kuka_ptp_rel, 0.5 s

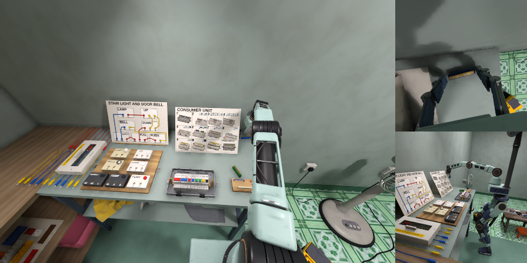R joints 13 76 -13 32 18 63 -29, 753 -192 32, 18 1 -98, 13 -99 1, 80. Torso joints 351. Base. Camera 5 139 696, 76 4 -65, 5 -100 0

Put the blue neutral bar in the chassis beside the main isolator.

PTP_REL {A1 0.00, A2 -0.14, A3 -0.01, A4 0.02, A5 -0.02, A6 0.13, A7 0.02}
GRIP(57.8)
